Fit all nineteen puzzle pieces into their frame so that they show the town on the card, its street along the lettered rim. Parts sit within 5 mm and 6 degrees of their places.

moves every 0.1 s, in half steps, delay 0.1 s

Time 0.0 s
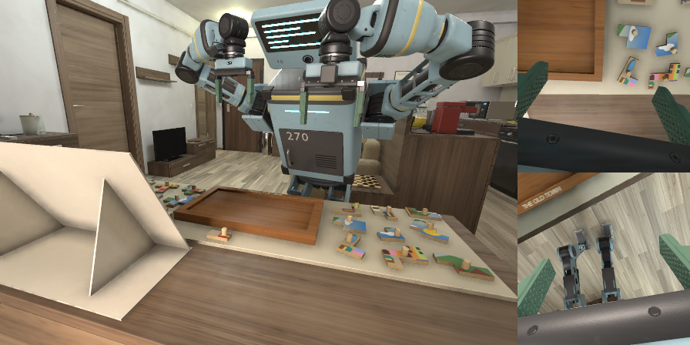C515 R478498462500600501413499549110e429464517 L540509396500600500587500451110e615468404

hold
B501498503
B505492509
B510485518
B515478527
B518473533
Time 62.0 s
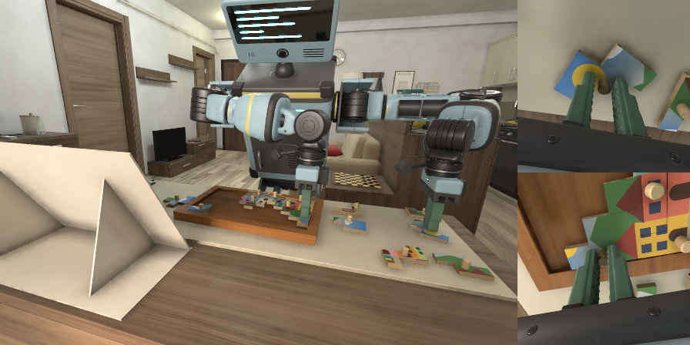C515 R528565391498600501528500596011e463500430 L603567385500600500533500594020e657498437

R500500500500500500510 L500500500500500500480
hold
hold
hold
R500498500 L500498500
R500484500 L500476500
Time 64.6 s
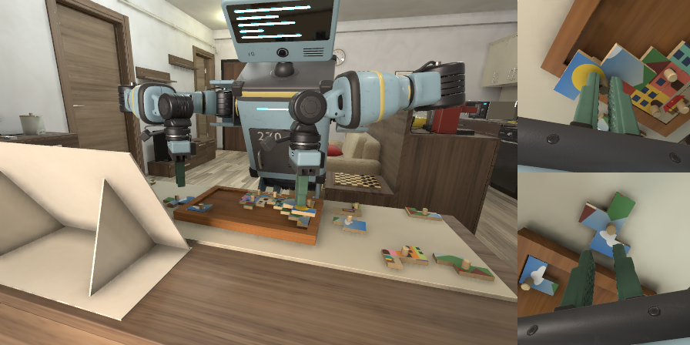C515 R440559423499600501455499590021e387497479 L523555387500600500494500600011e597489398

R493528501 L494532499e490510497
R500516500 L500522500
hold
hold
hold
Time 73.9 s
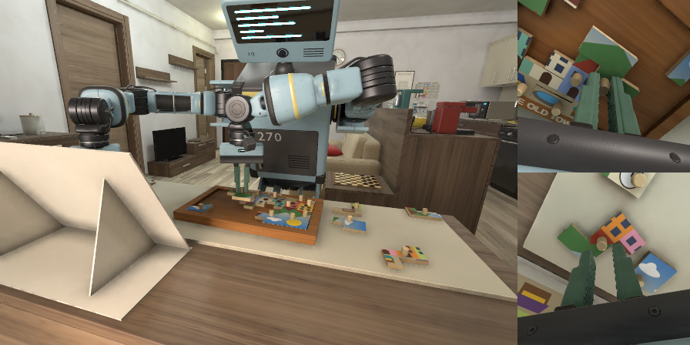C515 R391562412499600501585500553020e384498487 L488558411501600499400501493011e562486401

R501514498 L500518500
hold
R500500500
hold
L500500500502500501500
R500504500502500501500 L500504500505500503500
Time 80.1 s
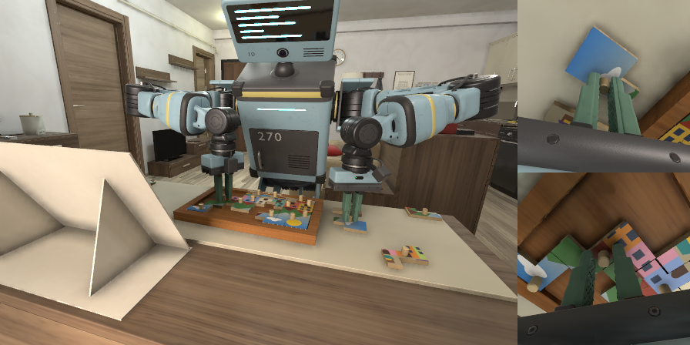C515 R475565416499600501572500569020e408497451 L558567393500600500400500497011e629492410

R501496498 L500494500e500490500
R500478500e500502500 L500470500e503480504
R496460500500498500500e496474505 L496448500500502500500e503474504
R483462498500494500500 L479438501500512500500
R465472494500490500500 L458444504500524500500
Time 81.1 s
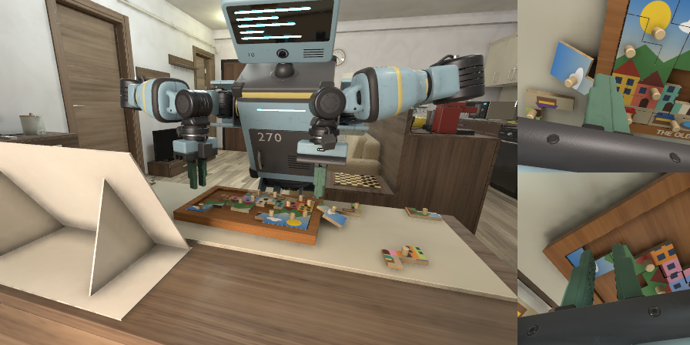C515 R452554411499600502553499585020e397493463 L531551395500600499411500546000e606483401

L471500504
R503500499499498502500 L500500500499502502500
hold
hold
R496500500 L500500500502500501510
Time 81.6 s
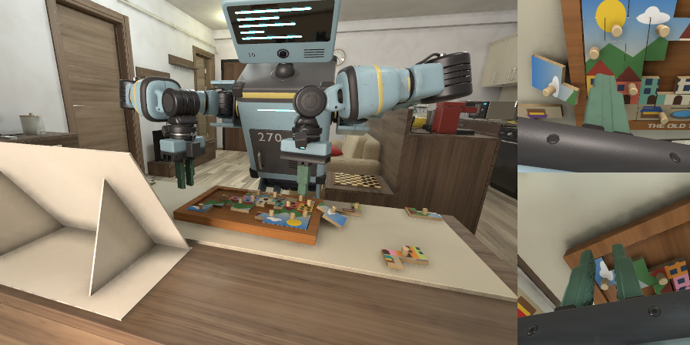C515 R449554411499600502550499587020e396493465 L527551396500600499415500552000e603483400

R482492496500494500500 L508500502505500507506
R461482493500486500500 L521498503510498516510
R433480488500478500500 L535494506516496526500
R409484481500472500500 L548490507520496532508
R391492477500466500500 L557492505518496531500
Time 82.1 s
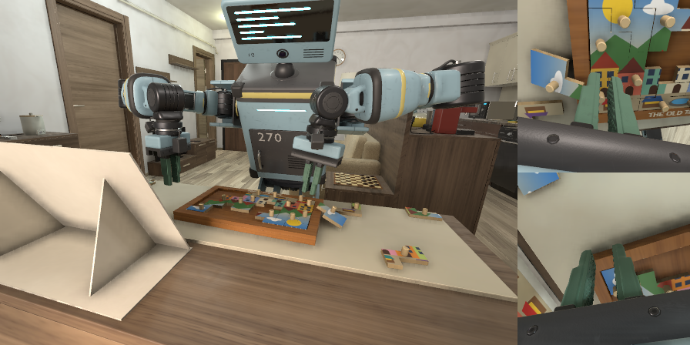C515 R436551408499600502536499593020e392493471 L534550397482598510416480550018e619488404

R386498478500464500500 L562496505516496526500
R396504481500468500500e487504523 L557500505514496518500
R410514483500472500500e493504514 L549508504508498511500e554512535
R434542486500478500500e496512509 L538530500505498504500
R456566490499486502500 L524546501502498501503
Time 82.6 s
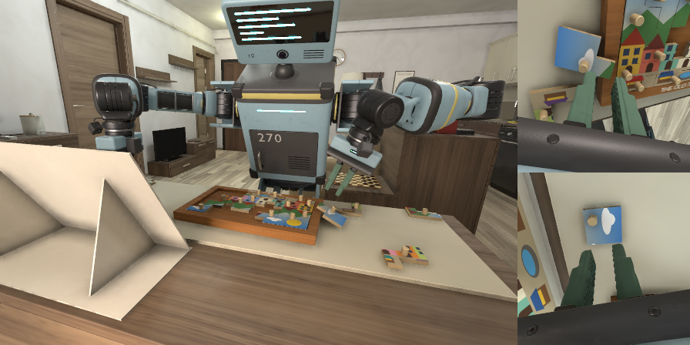C515 R410554403499600502509498600020e389495476 L548552398467593518419462545018e637494415

R479564497499492502500 L513548502
R494538499 L504534500
R500514500 L501516498500500500500
hold
L500500500
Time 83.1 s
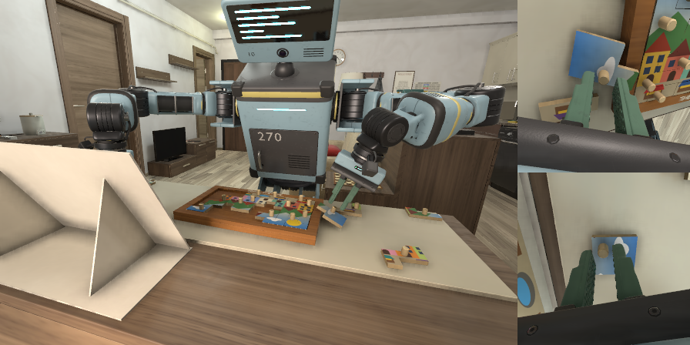C515 R408564403498600502505498600020e389498476 L550560398467593519418462544021e638497416

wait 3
L500502500
L499506502498500499500
R500502500 L496510503
L496510503
L496510503
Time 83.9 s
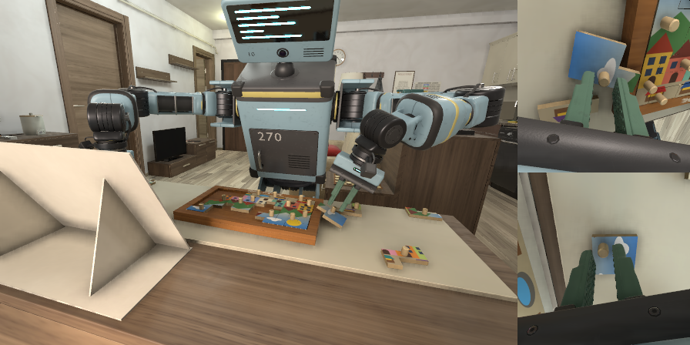C515 R408564403498600502505499600020e389499476 L549561399468593518418463544021e638497415

L496510503
L495510502
L497510501
L497508501
L499504502500498500500
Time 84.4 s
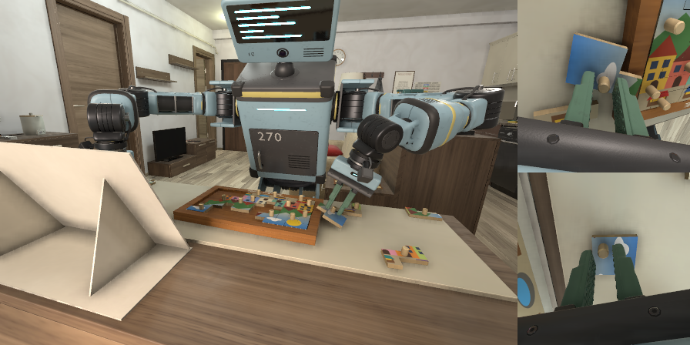C515 R408564403498600502505499600020e389499476 L549564399468593518418463544021e637499415

L500500500
hold
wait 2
L500500500500500500479
hold
hold
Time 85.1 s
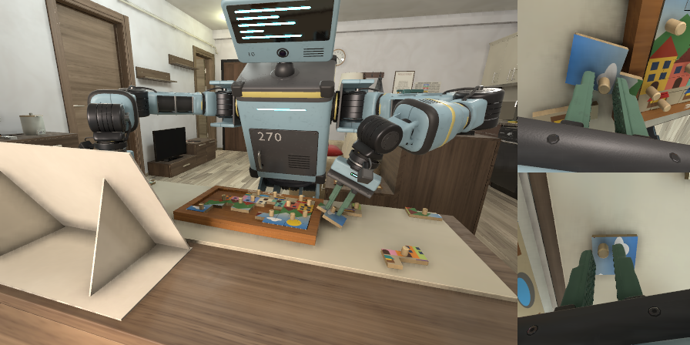C515 R408564403498600502505499600020e389499476 L549564399468593518418463543011e637499415

hold
L500496500
L500474500
L497448501500502500500
L482432500496510500500
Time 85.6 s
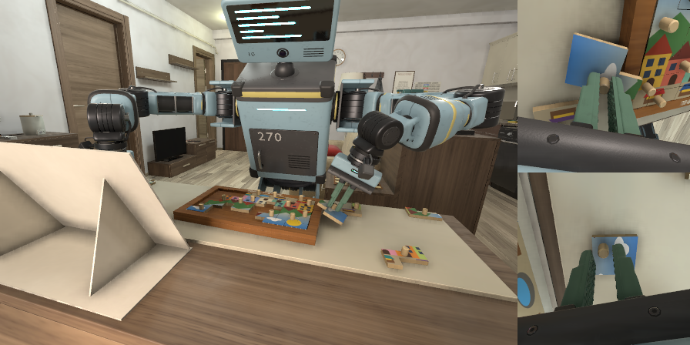C515 R408564403498600502505499600020e389499476 L548558399468593518418463544010e637497415

L464430501490520502500
L439448502484532501500
L417472502479544503500e427474454
L402486501477552502500
L396492503476554499500
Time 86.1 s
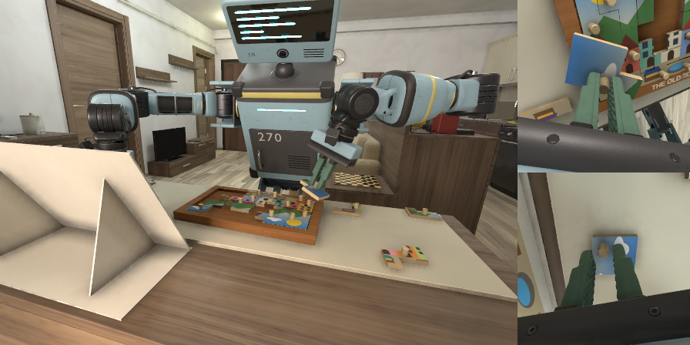C515 R408564403498600502505498600020e389499476 L531547399472595514439471573010e621490405

L394494502478554496500
L394498504478556494500
R500500500 L396502503480556490500e368482479
L396504503481554489500
L394506502482554487500
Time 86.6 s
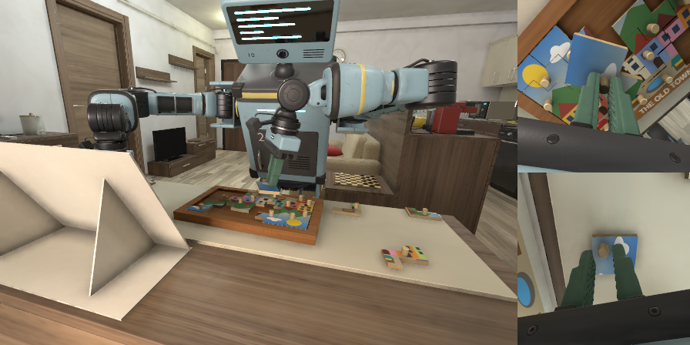C515 R408564403498600502505499600020e389499476 L502546400485599507483491598010e587486397

L399510502485552486500
L410512503489546486500
L428516503493538488500
L445536503494528490500
L464556501496520494500
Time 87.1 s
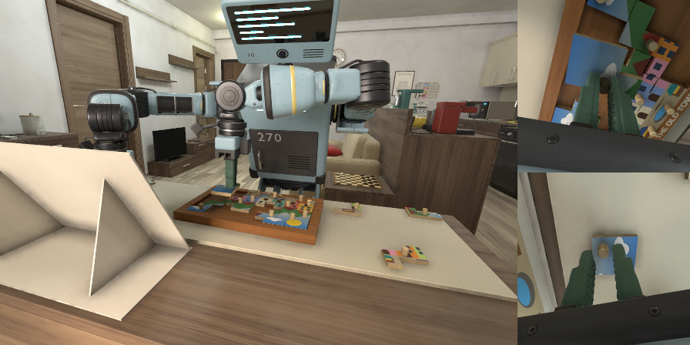C515 R408564403498600502505499600020e389499476 L480551400499600501522499597010e557489402

L482556500
L496540500
L500520500
hold
hold
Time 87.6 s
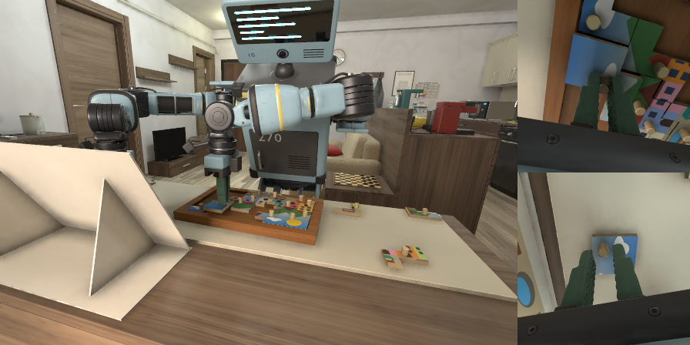C515 R408564403498600502505499600020e389499476 L478560400500600500526500596010e553494403

hold
R500502500 L500502500
R501508498 L500504500
R501512498501502498500 L502508501
R500512500 L500508500
R500510500 L500508500
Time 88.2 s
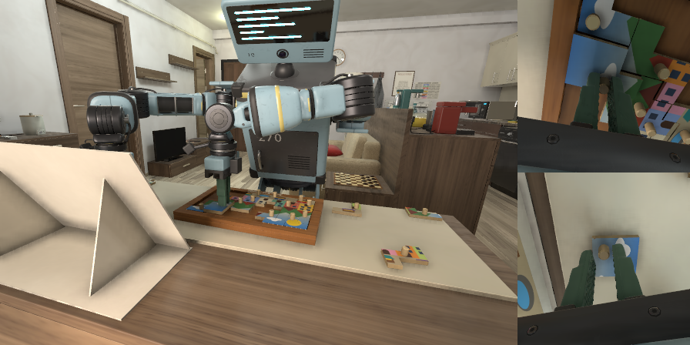C515 R408566402499600502506498600020e389500476 L478562400500600500526500597010e553495403

R500510500 L499508502
R500510500 L500510500
R500510500 L500510500
R500508500 L500506500
hold
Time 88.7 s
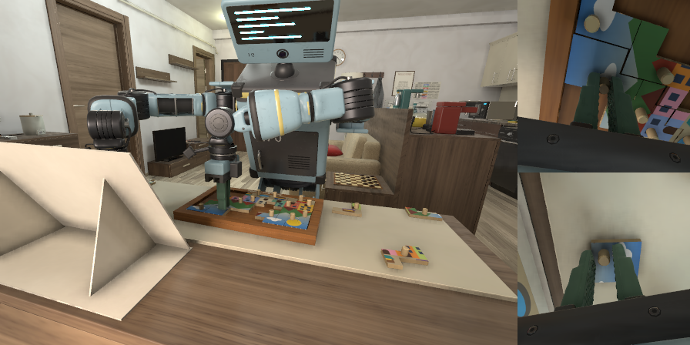C515 R408568403499600502506498600020e389501476 L478564400500600500526500597011e553496403

hold
hold
R500500500500500500480 L500502500500502500510
hold
hold
hold
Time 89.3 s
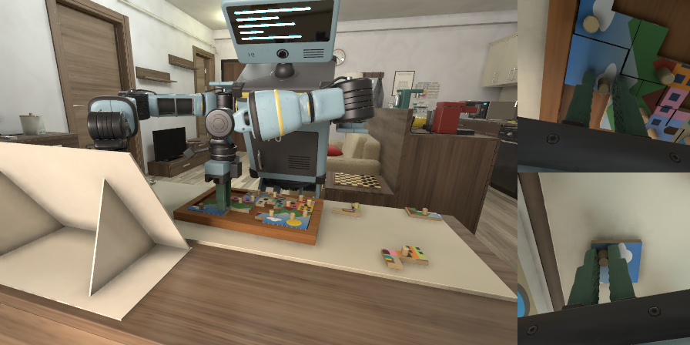C515 R408568403499600502506498600011e389501476 L478564400500600500527500596021e553496403

R500486500 L500490500
R500462500 L500470500
R507442499500506500500 L511460501500498500500
R518438500500518500500 L528466502e526468492
R534450499500536500500 L555478502500496500500e554472484
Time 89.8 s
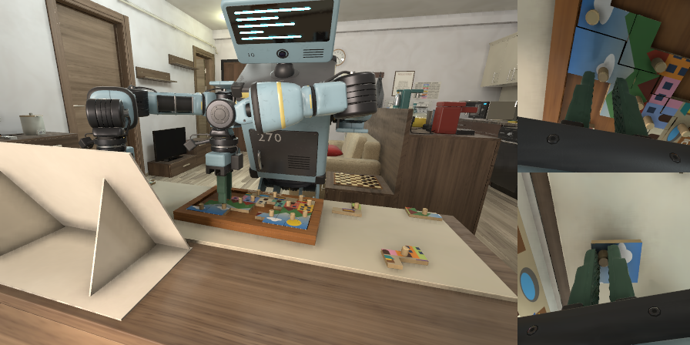C515 R409558402499600502512498599011e389497476 L480557401500600500526500596021e556491402

R550470497500556500500e509478486 L582482500500494500500
R562486496502570501500 L604488501501492498500
R570490494501576498500 L615488502500490500500
R573496495501582498500 L623496504501490498500
R573492495500584500500 L623492504501492498500
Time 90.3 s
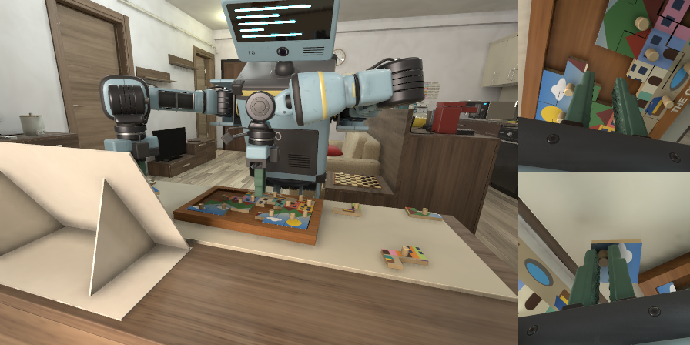C515 R426553401500600502569499572011e392494470 L508554402500600500519500598021e583486398

R575494496500584500500e519492469 L623494504501492498500
R575496496501582498500e522488468 L623496504500490500500e622498519
R573496495501584498500 L624496504500490500500e626500529
R573494495500584500500 L621494503500492500500e620496540
R572502497500584500500 L623500504501492498500
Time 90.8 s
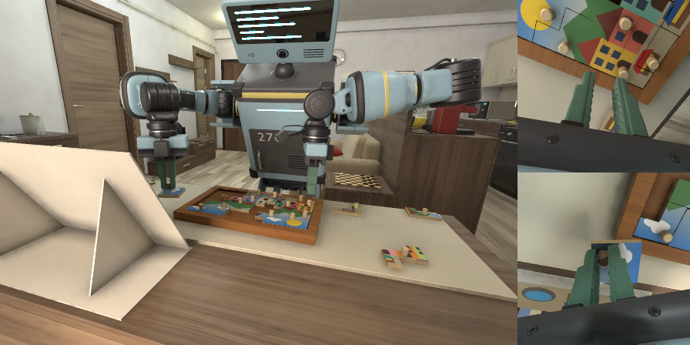C515 R446552400501600501600499502011e399491461 L541553403499600500511501599021e617486404

R573500495501582498500 L621500503501490498500
R574502494501584498500 L623502504501490498500
R574504494500584500500 L623502502501490498500
R573504495500582500500 L621504503501492498500
R572504497500584500500e542492464 L623504504501492498500
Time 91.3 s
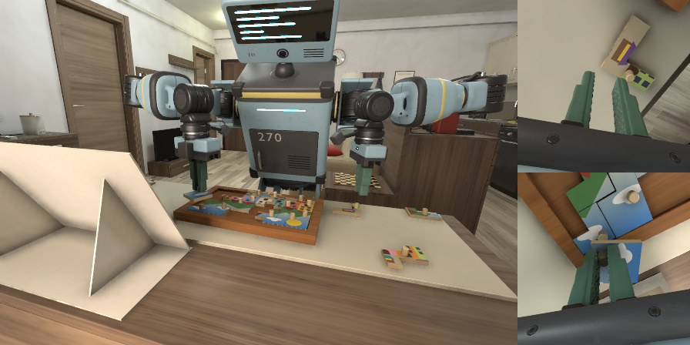C515 R466552399501600500573499432011e409491451 L574553404500600500502500600021e647492425

R571506494501584498500e547492463 L623506504500490500500
R573506495501584498500e551492463 L623506504500490500500
R568506497500578500500 L614508504501492498500
R558506495500568500500 L598506503501494498500
R544514497500554500500 L576514503501494498500
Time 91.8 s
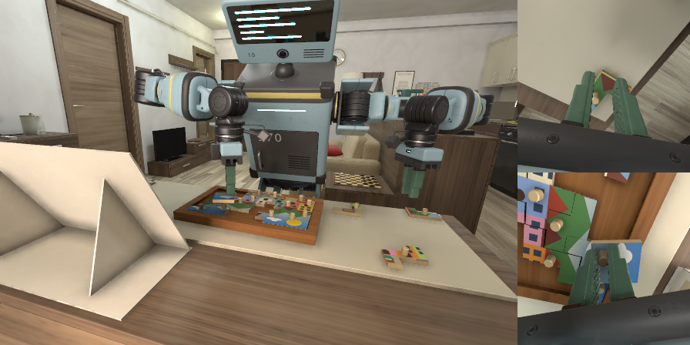C515 R484554398500600499509499400011e421489442 L605555406499600500494500600021e664501454

R532518498500538500500 L553526501
R519526498498522499500 L531532500498498499500
R507532499500510500500 L513532500
R500526500 L503522499
L500510500
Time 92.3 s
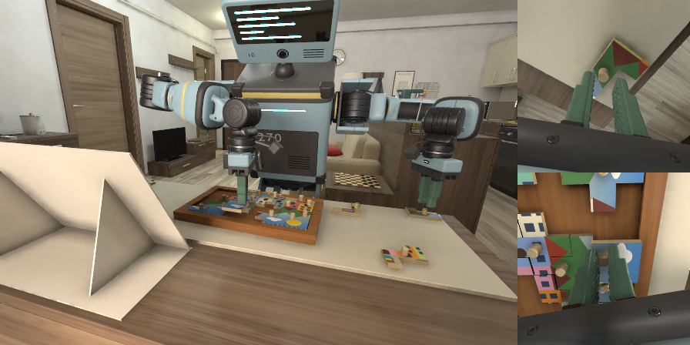C515 R489561397499600499489499401011e425492440 L613562406500600500492500600021e666502461

R500502500
hold
hold
R500502500 L500502500
R500506500503500499500 L501506498500498500500
R500508500 L501510498
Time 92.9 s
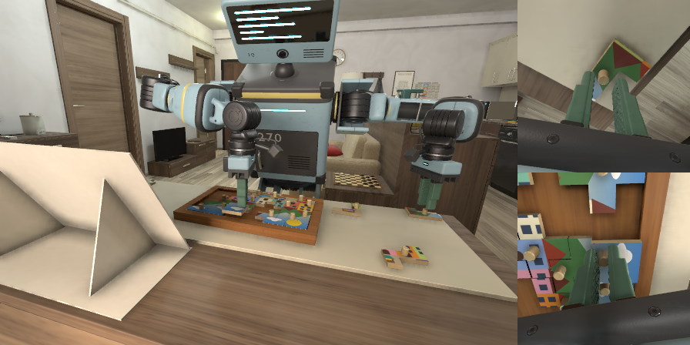C515 R489562397500600499489499401011e425493439 L613563406500600500492500600021e666502461

R500508500502500501500 L500512500
R500510500 L500512500
R500510500 L500512500
R500510500 L500512500
R500510500 L500510500
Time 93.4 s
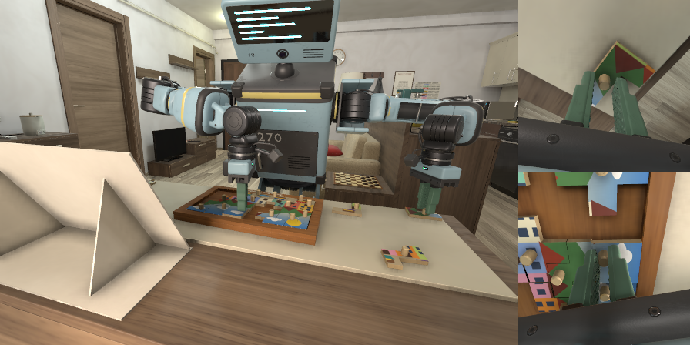C515 R489564397499600500489500401011e426494439 L613566406500600500491500600021e666502461

R500508500 L500508500
hold
hold
hold
R500502500500500500510 L500500500500500500479
R500502500500500500509
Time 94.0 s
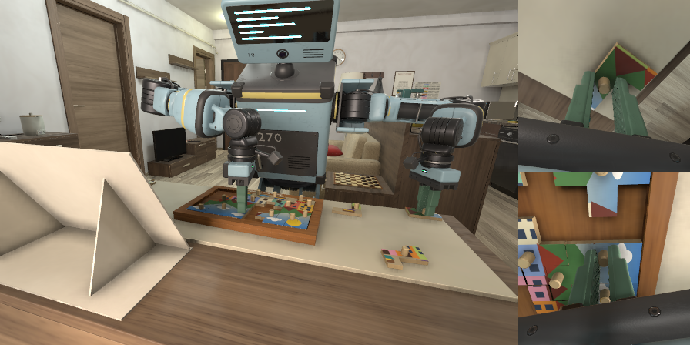C515 R489565397499600500489500401012e426495439 L613567406500600500491500600015e666502461

hold
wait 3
L498500499
hold
Re501500498 Le500492500
hold
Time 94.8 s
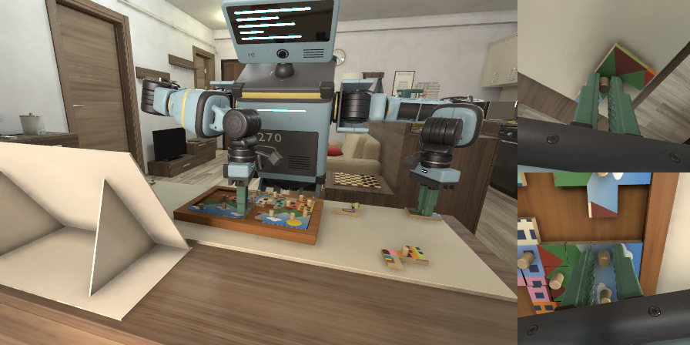C515 R489565397499600500489500401020e426495439 L613567406500600500491500600011e666502460

R500490500 L499490502
R500472500e497496501 L500464500e502490505
R495460502e493478505 L491444500500502500500
R483466507e483470512 L472440502500508500500
R465474512 L447452503500516500500
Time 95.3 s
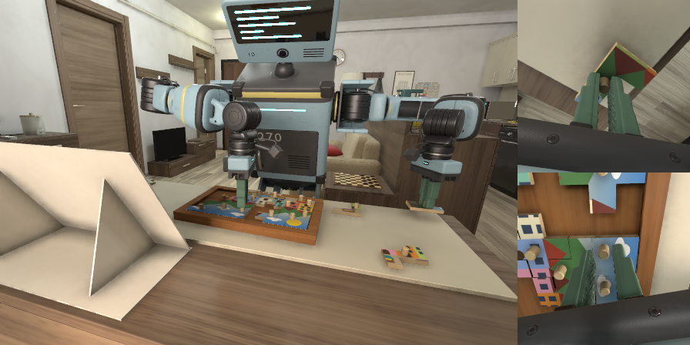C515 R488559398499600500489500401020e424491440 L611559406500600499493501600011e666500459

R447482517 L419468503500524500500
R434488522 L395484505500532500500
R428490525 L384492506500536500500
R425492526500502500500 L377494507500536500500
R423496527 L374494508500536500500
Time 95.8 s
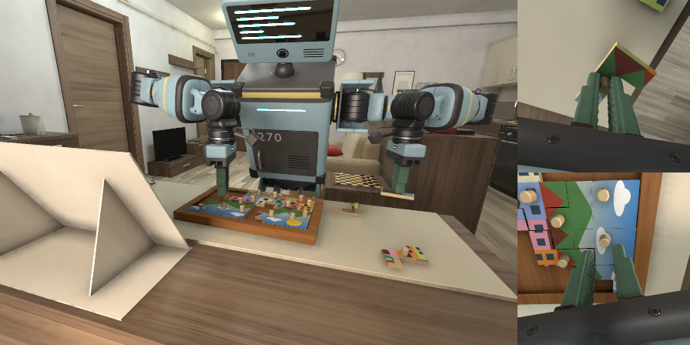C515 R472555403500600500489500401020e410489451 L586552407500600499519501598011e654498434

R421496526 L375494506500536500500
R421496526500502500500 L377496507500536500500e394490398
R421496526 L375496506500538500500
R423498527e454500558 L375496506499538502500
R423498527e460498561 L376498509501538503500
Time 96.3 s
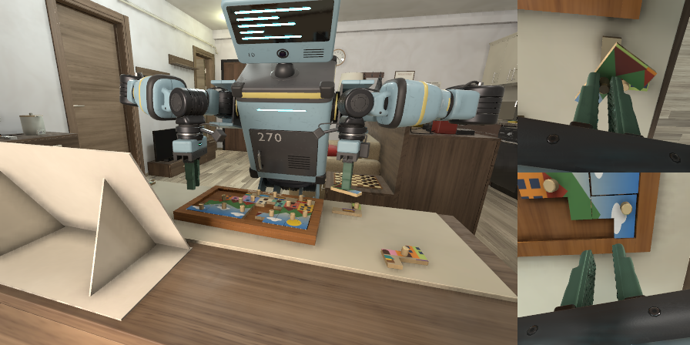C515 R451554410500600500487500401020e395490466 L552551409501600499552500586011e625497407

R423500527500502500500e461502563 L376500509502538501500
R423500527e466504561 L375502506500536500500
R423502527 L375502506500536500500
R421502526502502501500 L375502506499538502500
R421504526 L377504507499538502500
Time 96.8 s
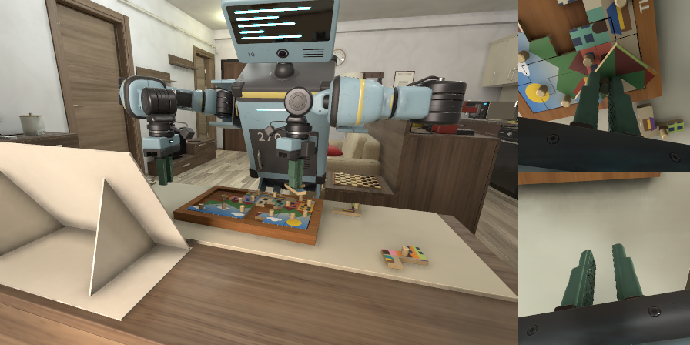C515 R430554418500600500486500401020e386491483 L518551410501600500578499563011e590497397

R421504526500502500500 L377504507499538502500
R423506527 L376506505500536500500
R423506527 L374506504500536500500
R423508527 L376506505499538502500
R426508524500502500500 L384506506499536502500
